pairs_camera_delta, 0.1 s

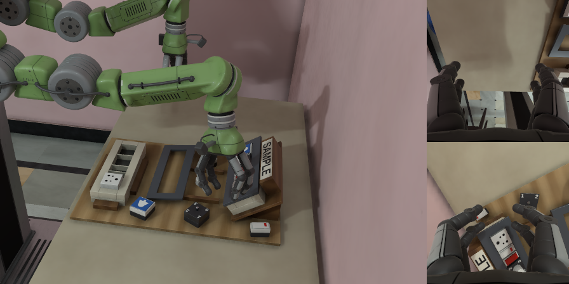R 27 106 1058, 6 95 31, -83 -13 54, 51, tips 19 -34 147, 18 34 146, -18 33 146, -18 -34 147. L -118 -197 1439, -6 82 56, -11 56 -82, 126, tips 18 74 147, 18 -74 147, -18 -74 147, -18 74 147. Base. Camera 805, 6 -82 -56

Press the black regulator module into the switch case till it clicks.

R: position x=+64 y=+20 z=-14 rotation rx=-2.2 ry=-10.2 rz=-11.0 grip=+1 thumb thumb_x=+0 thumb_y=+0 thumb_z=+0 index index_x=+0 index_y=+0 index_z=+0 middle middle_x=+0 middle_y=+0 middle_z=+0 ring ring_x=+0 ring_y=+0 ring_z=+0 | L: position x=+0 y=+0 z=+0 rotation rx=+0.1 ry=+0.0 rz=+0.1 | base forward=+0 left=+0 turn_left=+0.0
